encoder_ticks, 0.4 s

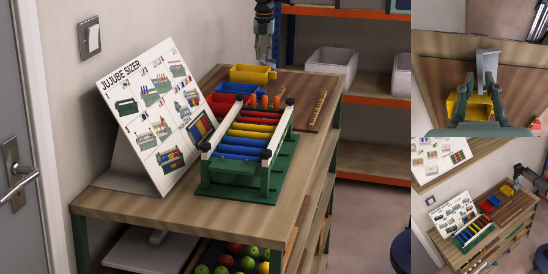R joints 85 87 144 144 0 -87 72, 110 -746 919, 0 0 -100, -39 92 0, 24. Torso joints 690. Base. Camera 1990 220 1526, -77 -50 -41, -54 84 -1
3019,3043,144,144,2046,1053,2862,24,690,0,0,2048

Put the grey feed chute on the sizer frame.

3019,3033,144,144,2046,1063,2862,24,690,0,0,2048
